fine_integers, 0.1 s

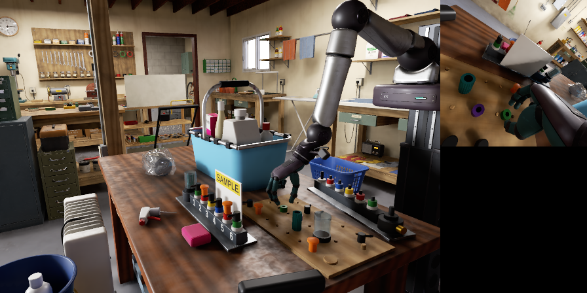R 586 -53 48, -1 0 -100, 93 -36 0, 31, tips 15 24 125, 24 70 125, 6 70 126, -9 40 65, -21 39 59. Base. Camera 1165 652 435, -44 -87 -22, -89 45 -3
58620,-5256,4834,-25873,-17796,89,3109,1522,2403,12472,2384,6985,12530,598,7039,12583,-942,3996,6550,-2126,3894,5909,0,0,0

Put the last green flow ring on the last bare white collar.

58599,-5123,3563,-25876,-17798,80,3111,1516,2350,12472,2380,7051,12537,595,7073,12583,-942,3975,6521,-2121,3896,5883,-6,0,0
